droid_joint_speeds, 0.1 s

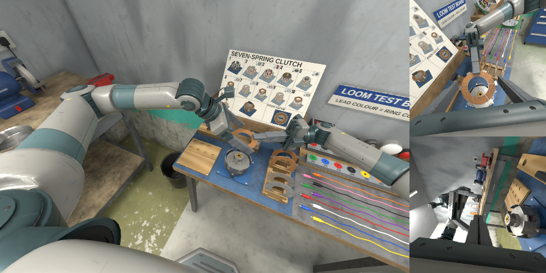R joints 66 33 -84 76 -14 72 -13, 568 -11 194, -42 91 0, 0 0 -100, 2. L joints 73 45 -74 128 -111 57 19, 548 30 205, 29 -64 -71, -91 -42 0, 118. Torso joints 718. Base. Camera 131 28 634, 63 24 -74, 35 -94 0

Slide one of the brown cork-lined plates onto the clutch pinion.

[0.00, 0.00, 0.00, 0.00, 0.00, 0.00, 0.00, 1.00, 0.00, 0.00, 0.00, 0.00, 0.00, 0.00, 0.00, 0.20, 0.000, 0.000, 0.000, 0.00]
